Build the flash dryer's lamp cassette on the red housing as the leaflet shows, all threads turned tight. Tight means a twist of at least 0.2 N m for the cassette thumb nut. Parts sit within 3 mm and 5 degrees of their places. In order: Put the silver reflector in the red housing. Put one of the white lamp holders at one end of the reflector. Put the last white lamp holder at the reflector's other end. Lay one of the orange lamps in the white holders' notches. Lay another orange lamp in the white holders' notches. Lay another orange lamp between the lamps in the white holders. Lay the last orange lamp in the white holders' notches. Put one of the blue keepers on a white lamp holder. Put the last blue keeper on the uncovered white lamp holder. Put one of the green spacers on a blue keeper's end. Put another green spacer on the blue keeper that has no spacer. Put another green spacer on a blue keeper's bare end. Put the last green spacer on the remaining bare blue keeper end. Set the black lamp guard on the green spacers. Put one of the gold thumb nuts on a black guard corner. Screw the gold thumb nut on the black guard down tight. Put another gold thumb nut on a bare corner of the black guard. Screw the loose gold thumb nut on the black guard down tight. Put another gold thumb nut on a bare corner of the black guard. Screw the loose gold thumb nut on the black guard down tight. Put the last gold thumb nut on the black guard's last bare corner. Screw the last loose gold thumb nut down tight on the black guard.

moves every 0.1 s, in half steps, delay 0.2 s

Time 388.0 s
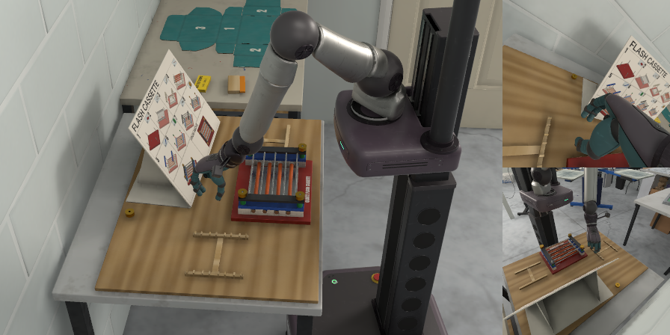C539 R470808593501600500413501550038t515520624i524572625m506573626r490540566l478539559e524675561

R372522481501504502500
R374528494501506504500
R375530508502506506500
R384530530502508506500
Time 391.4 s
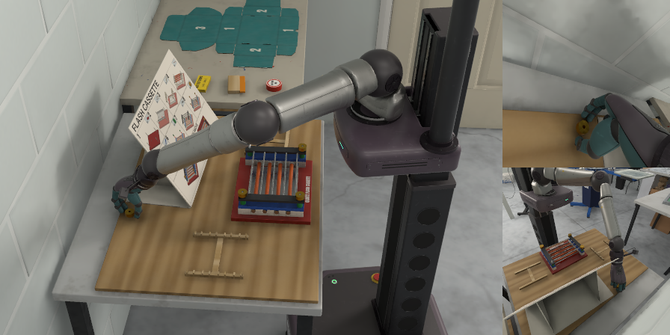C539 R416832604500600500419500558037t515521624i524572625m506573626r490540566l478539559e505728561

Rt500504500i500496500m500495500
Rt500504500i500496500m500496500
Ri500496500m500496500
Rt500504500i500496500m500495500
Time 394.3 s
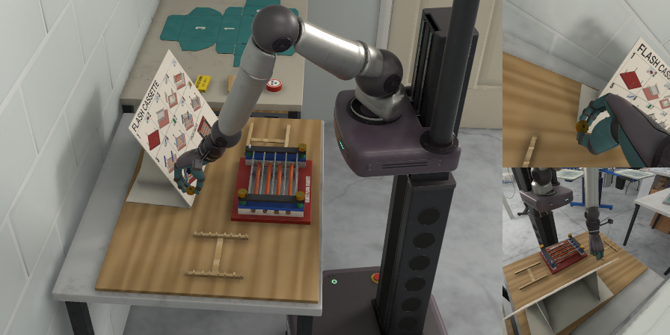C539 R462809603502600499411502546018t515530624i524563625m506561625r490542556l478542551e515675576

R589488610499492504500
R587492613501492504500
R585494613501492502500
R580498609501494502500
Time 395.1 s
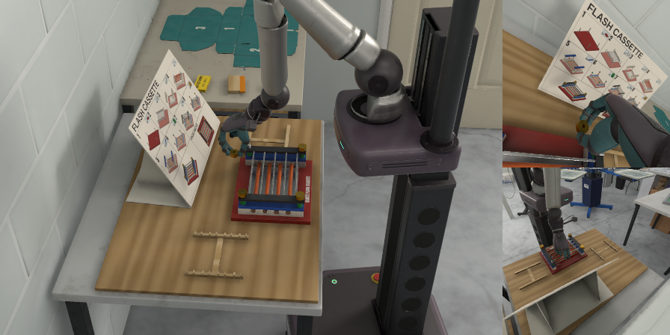C539 R491807639499600501407499538018t515530624i524563625m506561625r490542556l478542551e514668620

R540508568499498498500
R527506546
hold
hold
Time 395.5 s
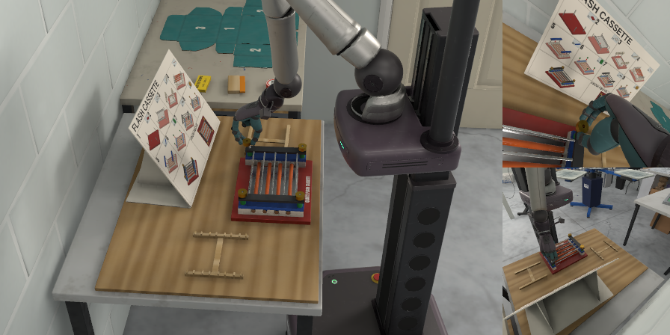C539 R499808652500600500407500536018t515530624i524563625m506561625r490542556l478542551e518670635

hold
R502498501
Rt502513497i499493498r500501500
hold
R501500502
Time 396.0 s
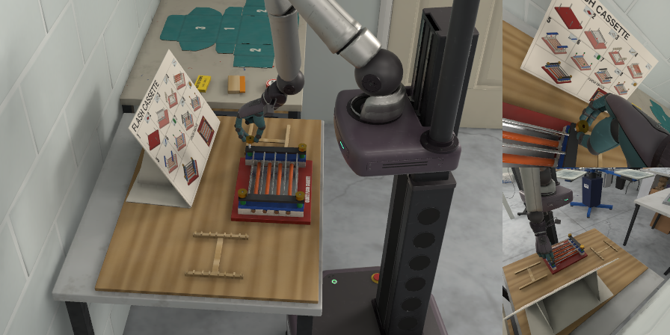C539 R501808655500600500407500536018t515530624i524563625m506561625r490542556l478542551e519670638

R498500501498498501500
R498504501
R500508500
R500512500
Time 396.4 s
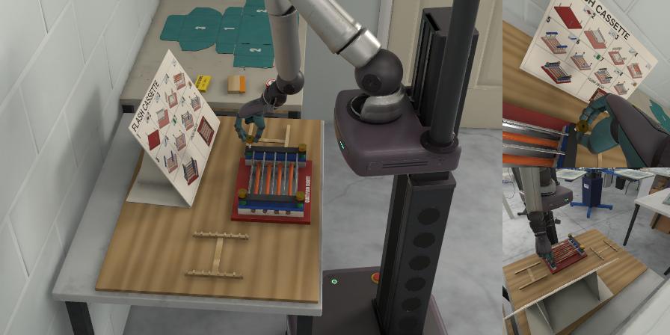C539 R501808656500600499407500536018t516530624i524563625m506561625r490543556l478542551e519670638

R502514499
R502514499
R502514499
R502512499
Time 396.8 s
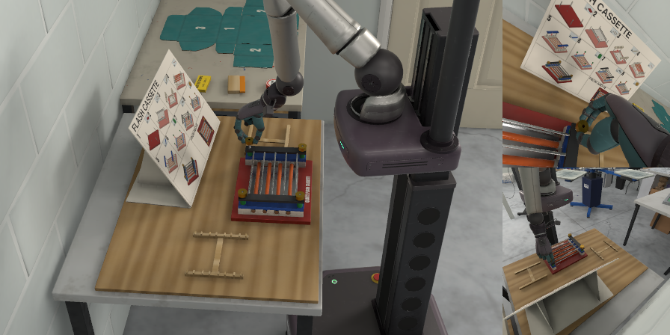C539 R500810656500600499406500535018t516530624i524563625m506561625r490543556l478542551e518672639

R502510499
hold
R502502499
hold
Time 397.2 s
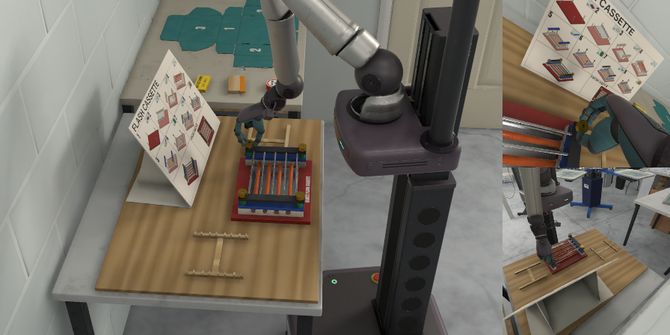C539 R500813656500600499406500535018t516530624i524563625m506561625r490543556l478542551e516675640

Rt500513496m499495499
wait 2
Rt500507498i499496499m500497499
Rt500501500i500499500m501500500
Rt500498500i500502500m500502500
Rt500496500i500504500m500504500
Rt500492500i500509500m500510500r500499502l500499501
R502500499t500494500i500507500l500498504
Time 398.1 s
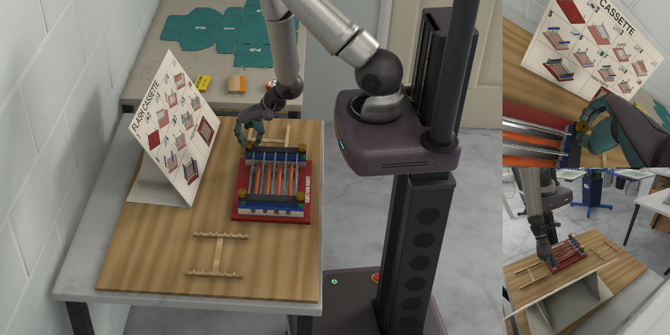C539 R500813656500600499406500535022t515528624i524565625m506563626r490543556l478542551e516675640

Ri500504500r500498506l501497504
Rr500499504l501499505
R495498495
R479498483r500500502l500500503
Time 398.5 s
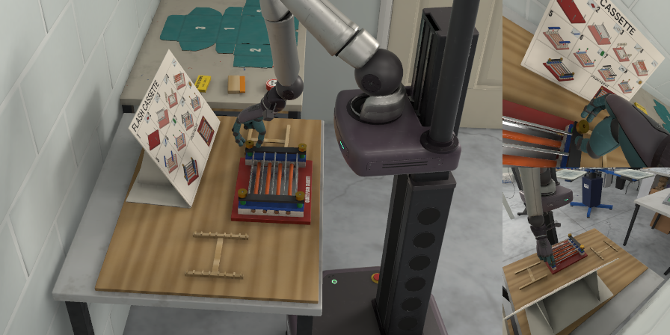C539 R500813656500600499406500535036t515522624i524572625m506572626r490541561l478539555e516675640

R465498479502500499500r500500502
R457498487r500500502l500500502
R461498501r500500502
R469498517t500502500r500500502
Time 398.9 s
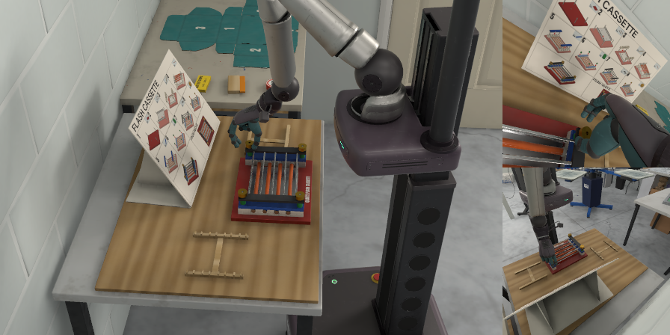C539 R496813653500600499406500535037t515521624i524572625m506572626r490541563l478539558e515675638

R480498526t499502500
R490498532t497503500
R499498534t495504499
R511500532t491505499
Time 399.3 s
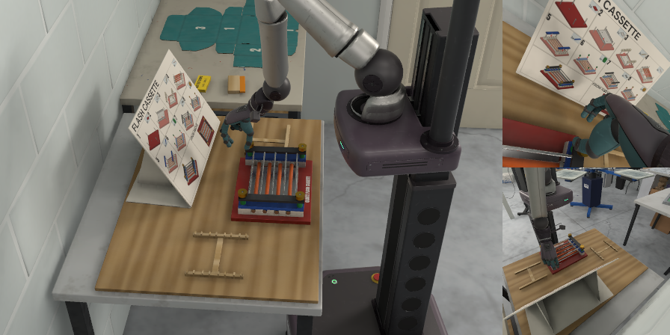C539 R491813655500600499406500535039t520519625i524572625m506572626r490541565l478539559e515675636

R521500530t488503499
R531500521t487499500
R535502507t488493501
R534502495t493490501
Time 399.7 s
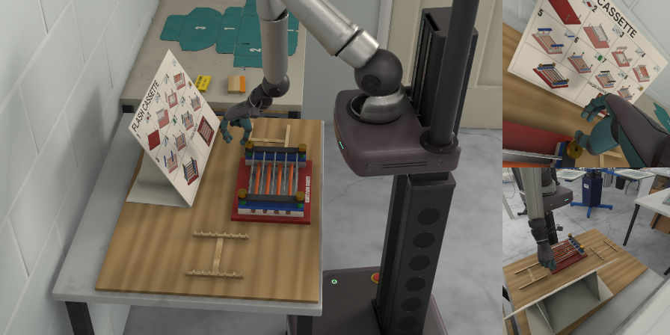C539 R491813660500600500406500535027t518531623i524572625m506572626r490541565l478539559e516675639

R528502482t497488501
R520502474t501489501
R507500471t504493501
R494500472t506496501
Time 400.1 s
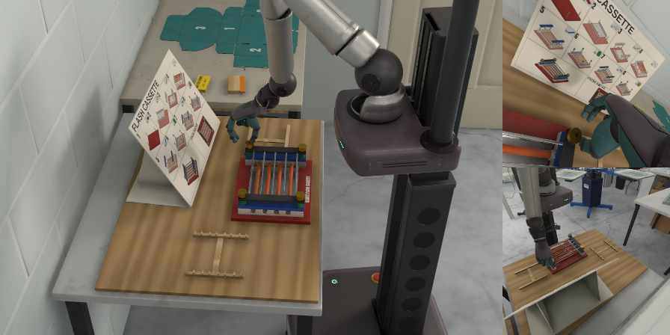C539 R496813659500600500406500535036t507522623i524572625m506572626r490541565l478539559e517675641

R485500477t507500501
R477498486t507503501
R474498495t507506500
R473498507t506509500
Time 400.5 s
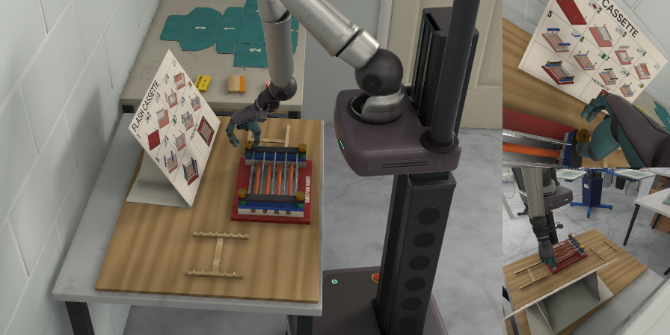C539 R496813655500600500406500535045t511513625i524572625m506572626r490541565l478539559e515675638

R478498519t503512499
R485498527t500513499
R496498532t497513498
R509500533t494510499
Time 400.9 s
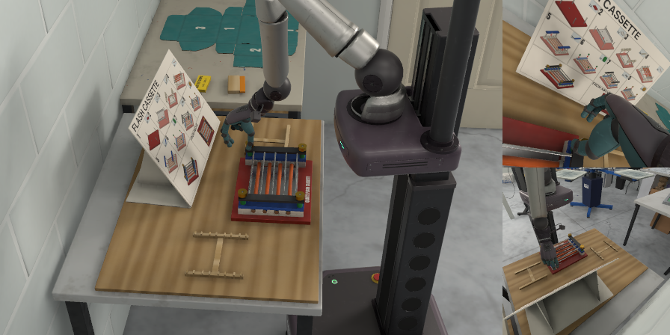C539 R491813655500600499406501535041t521516625i524572625m506572626r490541565l478539559e515675637

R520500528t491505499
R528500517t490499500
R533500505t491494501
R532502495t493490502
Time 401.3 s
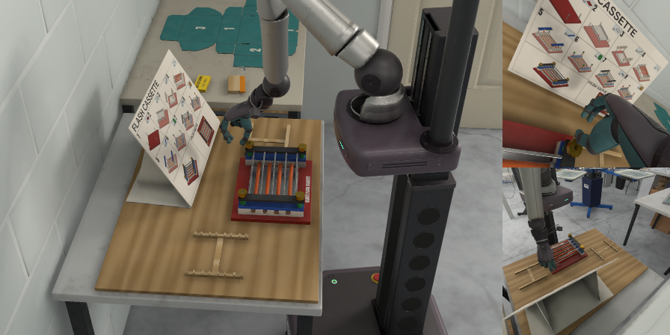C539 R492813660500600500406500535025t519533623i524572625m506572626r490541565l478539559e516675640

R529502484t496488502
R522502475t499485502
R510502470t503485502
R498502469t506488502
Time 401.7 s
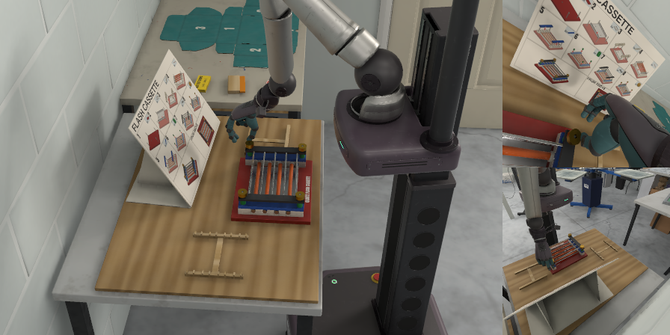C539 R496813660500600500406500535028t508530623i524572625m506572626r490541565l478539559e517675641

R485500475t509494501
R477498484t509500501
R474498497t507504500
R475498507t505507500
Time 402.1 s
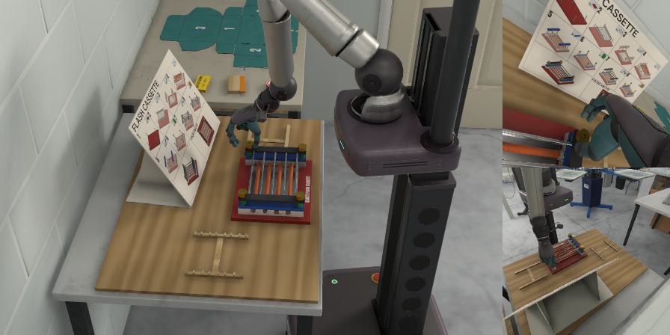C539 R495813655500600500406500535045t513513625i524572625m506572626r490541565l478539559e515675639

R480500518t501509500
R488498524t498510499
R498500530t496511499
R509500531t493509499
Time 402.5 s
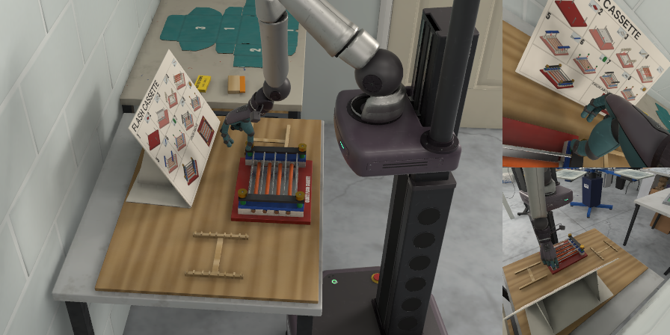C539 R491813656500600499406500535043t522515625i524572625m506572626r490541565l478539559e515675637

R521500530t491506499
R531500521t489500500
R535502507t489495501
R533502493t491491501
